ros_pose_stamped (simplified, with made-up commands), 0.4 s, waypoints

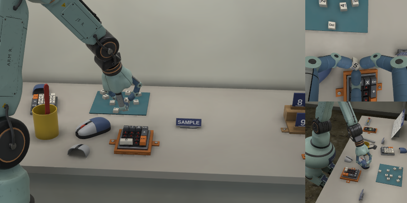R 392 -236 883, 38 -19 -90, -42 -91 1, 16, tips 0 -17 132, 14 8 133, -14 8 132. Base. Camera -994 -470 1592, 89 10 -45, 11 -99 0
pose: {position: {x: 0.3923, y: -0.2355, z: 0.8835}, orientation: {x: 0.953, y: -0.210, z: 0.213, w: 0.054}}
gripper: {position: 0.0163}
thumb: {thumb_x: 0.0000, thumb_y: -0.0165, thumb_z: 0.1321}
index: {index_x: 0.0138, index_y: 0.0078, index_z: 0.1326}
middle: {middle_x: -0.0139, middle_y: 0.0081, middle_z: 0.1325}
base: {forward: 0.0000, left: 0.0000, turn_left: 0.000}

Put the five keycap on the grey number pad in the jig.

pose: {position: {x: 0.3014, y: -0.2632, z: 0.8549}, orientation: {x: 0.998, y: -0.016, z: 0.054, w: 0.031}}
gripper: {position: 0.0148}
thumb: {thumb_x: 0.0000, thumb_y: -0.0160, thumb_z: 0.1324}
index: {index_x: 0.0130, index_y: 0.0071, index_z: 0.1324}
middle: {middle_x: -0.0130, middle_y: 0.0073, middle_z: 0.1322}
base: {forward: 0.0000, left: -0.0001, turn_left: 0.000}
